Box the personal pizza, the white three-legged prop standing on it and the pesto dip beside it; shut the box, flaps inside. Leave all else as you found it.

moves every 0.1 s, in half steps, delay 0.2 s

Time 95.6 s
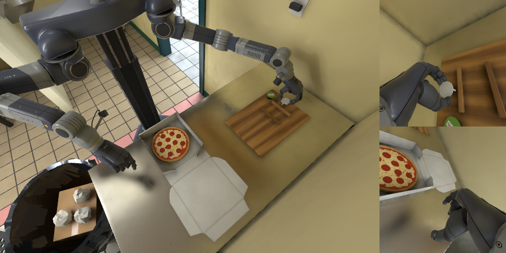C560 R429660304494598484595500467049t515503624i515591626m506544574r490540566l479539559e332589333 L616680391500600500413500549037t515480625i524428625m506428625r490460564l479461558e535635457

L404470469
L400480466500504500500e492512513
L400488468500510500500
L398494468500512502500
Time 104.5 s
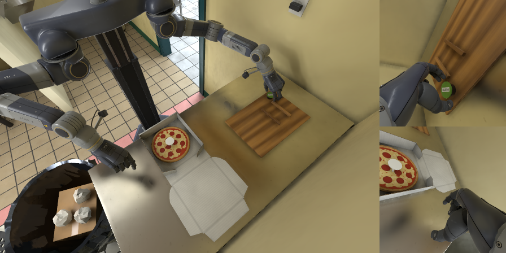C560 R428660304494598484595500467049t515503624i515591626m506544574r490540566l479539559e332589333 L602685405532594514456502590055t515489624i523418625m506418626r490460566l479461559e526638481

hold
Lt500495500i501505500m500505500
L499514504
Lt500495500m500505500
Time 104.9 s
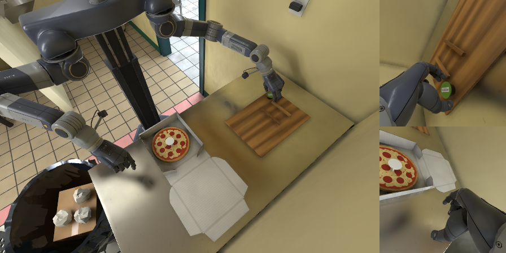C560 R428660304494598484595500467049t515503624i515591626m506544574r490540566l479539559e332589333 L602685405532594513456502590055t515489624i522419625m506418626r490460566l479461559e526638481

Lt500496500i501505500m500505500
Lt500496500m500505500
Lt500496500m500505500
Lt500496500m500506500
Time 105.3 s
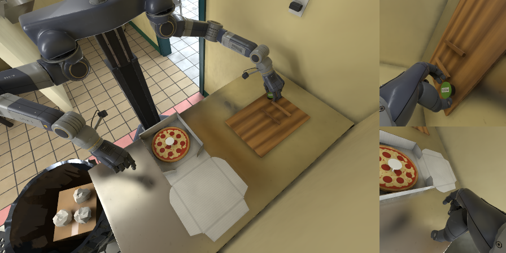C560 R428660304494598484595500467049t515503624i515591626m506544574r490540566l479539559e332589333 L602685405532594513456503590046t515483625i522420625m506424626r490460566l479461559e526638481

Lt500496500m500506500
Lt500501500m500500499
Lt500497499i501501500m500502499
Lt501493498i501502500m500504498r500500498l500500498
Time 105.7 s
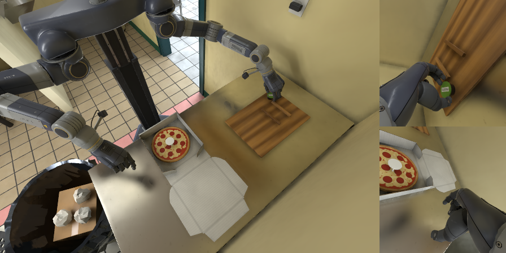C560 R428660304494598484594500467049t515503624i515591626m506544574r490540566l479539559e332589333 L602685405532594513456503590041t515480625i522421625m506429626r490460566l479461559e526638481

Lt501493499m500504499r500500497
L497498506l501500497
L493472503t500496500m500505499r500500497
L478450488r500500497l500500498e511472504
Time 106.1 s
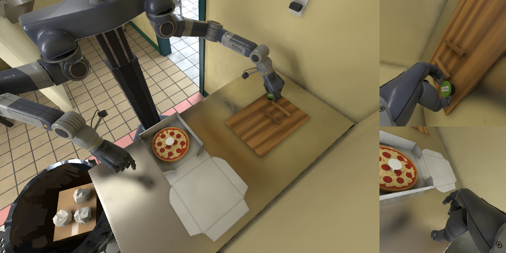C560 R428660304494598484595500467049t515503624i515591626m506544574r490540566l479539559e332589333 L602685405532594513456502590040t516479624i522420625m506429625r490460564l479461557e526638481

L451444469t500496499i500501500l500499498e512472502
L429450455r500499499e508482499
L417456449e510488492
L416466445500502500500t499497500e511494484
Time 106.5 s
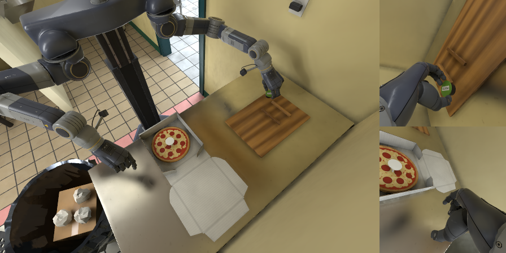C560 R429660304494598484595500467049t515503624i515591626m506544574r490540566l479539559e332589333 L595675401531594515456500590037t516478624i523423625m506430626r490460561l479460555e527634482

L416476445500504500500e512498478
L414486445500506500500e513500472
L413494442500508500500t500495499i500501500e512506466
L411498442500508500500t501494499m500505499r499499499e513506458
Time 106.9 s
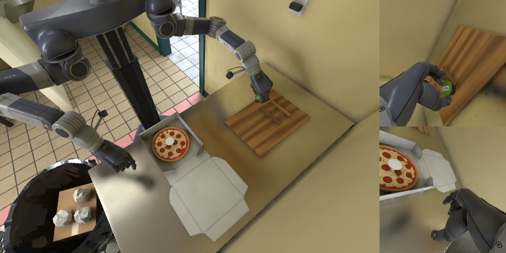C560 R429660304494598484595500467049t515503624i515591626m506544574r490540566l479539559e332589333 L579669390531594514458501591037t515478624i523423625m506430626r491459560l479460554e529633480

L411498442500508500500e514506452
L411498442500508502500t500496499e515502446
L411498442500508502500e517500440
L412496444500508500500t500497500e514502433
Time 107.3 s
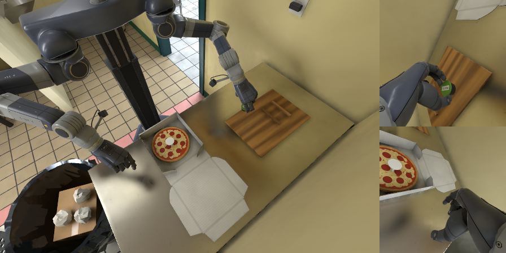C560 R429660304494598484595500467049t515503624i515591626m506544574r490540566l479539559e332589333 L557668374532594512464501593035t516477624i523424625m506429626r490459560l479460554e532634471

L412496444500508500500e511502427
L413496442500508500500e508500420
L413498442500508500500e503500415
L411498442498506500500e497500412
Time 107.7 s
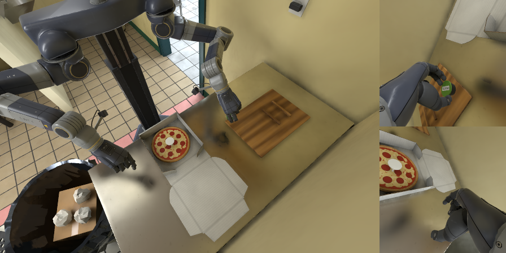C560 R429660304494598484595500467049t515503624i515591626m506544574r490540566l479539559e332589333 L537668361533594510470500595036t516478625i523424625m506430626r490459560l479460554e535634457

L411498442498506500500e491498409
L413498442500508500500e484498408
L413496442500508500500e477496409
L414500447498508500500e472494414
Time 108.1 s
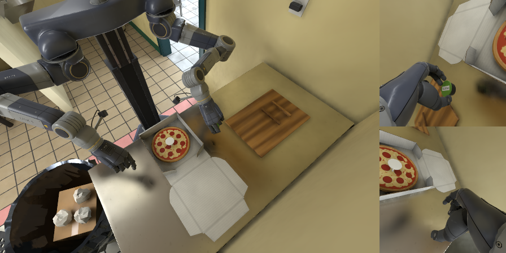C560 R429660304494598484595500467049t515503624i515591626m506544574r490540566l479539559e332589333 L518668347533594509475500597036t516478625i523424625m506430626r490459560l479460554e535634437

L421506450498508500500e469496424
L442524461500506500500e471508446
L467552480e481522480
L489572496e487532504
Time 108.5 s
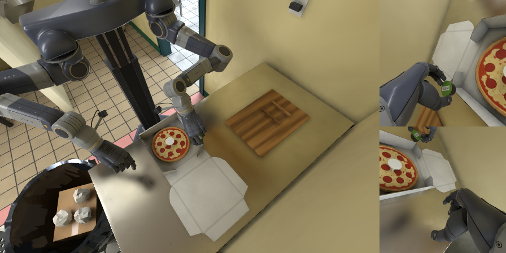C560 R428660304494598484595500467049t515503624i515591626m506544574r490540566l479539559e332589333 L500669335534594507480500598036t516478625i523424625m506430626r490459560l479460554e529633418

R501498504 L498578502e489536514
L501564504e491530515
L501542504e494520511
L500522502e497512506
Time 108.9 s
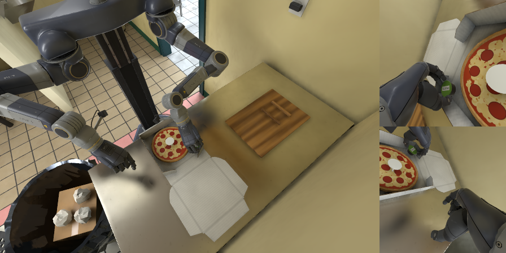C560 R428660304494598484595500467049t515503624i515591626m506544574r490540566l479539559e332589333 L497685333534594507481500598036t516478625i523424625m506430626r490459560l479460554e525639416

L499518504e499506504
L499516504502502502500m501502500r500500501l500500501
hold
hold
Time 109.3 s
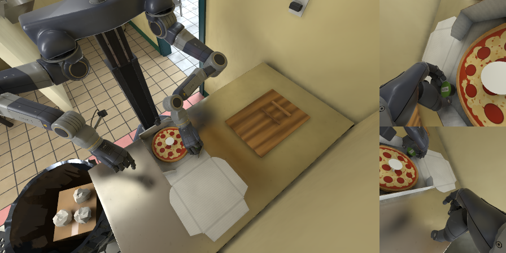C560 R428660304494598484595500467049t515503624i515591626m506544574r490540566l479539559e332589333 L497687333535594505481502598037t515480625i523424625m505432624r490459560l479460554e524641417

Lt500494499m501504501r500500499l500500499
Li500501500
hold
Lm500506499
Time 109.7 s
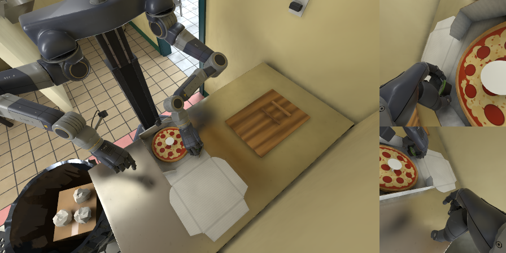C560 R429660304494598484595500467049t515503624i515591626m506544574r490540566l479539559e332589333 L498688332534594505482502598036t515477625i523424625m506429625r490459561l478460555e525641418

L499504506t501498499i501500500m500504499l501500500
L499500508t500504500i500498500m500497500r500500502l501501502
L499498508t500509500i500495500m500491500r500502504l501501504
L499494506t500510500m500490500l500500503
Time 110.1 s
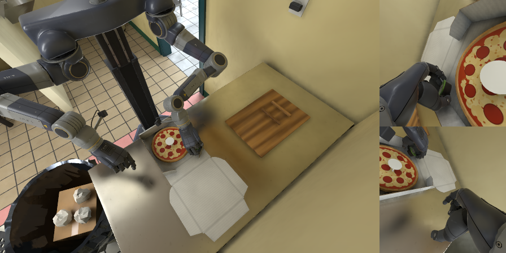C560 R428660304494598484595500467049t515503624i515591626m506544574r490540566l479539559e332589333 L497688333534594505482501598036t515477624i523424625m506429626r490459560l478460554e525641418

Lr500501503l500500503
Lr500500502
hold
L502498502r500499501
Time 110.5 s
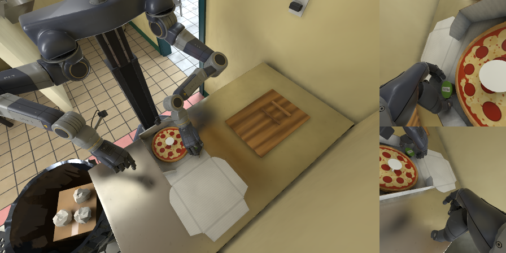C560 R428660304494598484595500467049t515503624i515591626m506544574r490540566l479539559e332589333 L497688333534594506482500598052t515487624i523419625m506419625r490461564l478460558e525641418

hold
L502498502500498500500l500500501
hold
hold
L500480502
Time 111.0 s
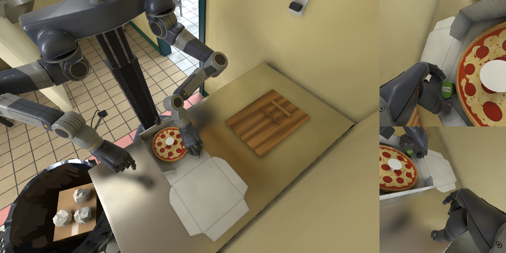C560 R428660304494598484595500467049t515503624i515591626m506544574r490540566l479539559e332589333 L497687333534594506482500598054t515488624i523419625m506419625r490460566l479461559e525641418

L500456502
L499432504
L501418506500502502500e514460488
L508430512501508508500
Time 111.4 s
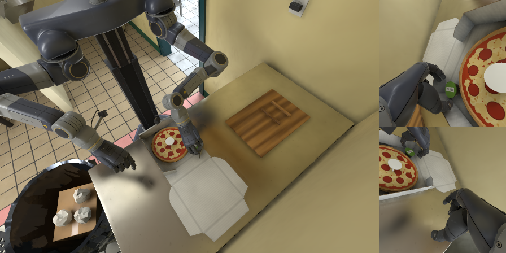C560 R428660304494598484595500467049t515503624i515591626m506544574r490540566l479539559e332589333 L497683333534594506481500598054t515488624i523419625m506419625r490460566l478461560e525640417

L517454521502514514500
L522474528501520520500
L525486531500522522500
L525490531500524524500
